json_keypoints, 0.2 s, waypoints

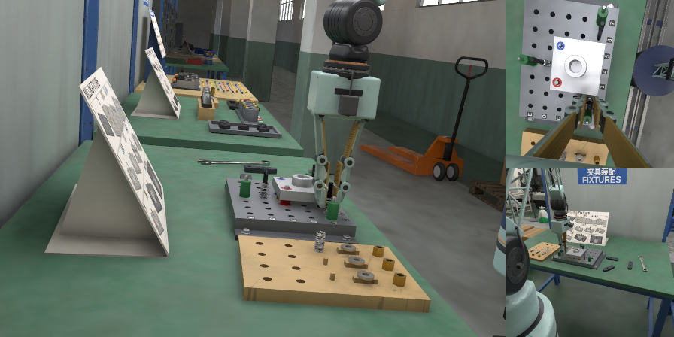R 650 189 58, 0 0 -100, -100 0 0, 16. Camera 944 1317 351, -12 -97 -22, -99 10 10
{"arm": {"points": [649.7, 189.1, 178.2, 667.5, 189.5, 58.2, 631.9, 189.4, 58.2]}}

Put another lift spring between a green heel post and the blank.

{"arm": {"points": [649.8, 189.1, 178.0, 675.0, 189.5, 58.0, 624.3, 189.4, 58.1]}}
